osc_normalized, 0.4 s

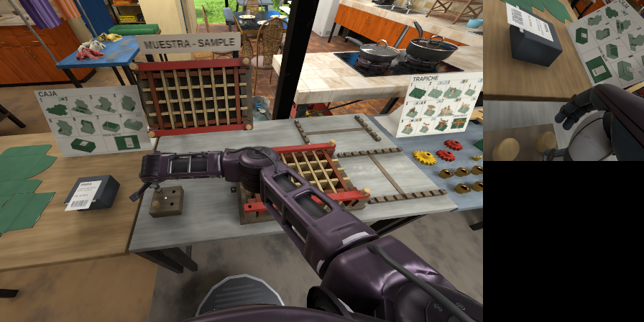R 475 252 86, 0 0 -100, 70 72 0, 32, tips 13 17 105, 20 62 106, 5 62 106, -8 33 55, -18 33 50. Base. Camera 128 -10 601, 64 -8 -76, -12 -99 0

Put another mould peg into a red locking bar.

[0.010, -0.003, -0.158, 0.000, 0.000, 0.000, 0.21, 0.000, 0.000, 0.000, 0.000, 0.000, 0.000, 0.000, 0.000, 0.000, 0.000, 0.000, 0.000, 0.000, 0.000, 0.000, 0.000, 0.000, 0.000]
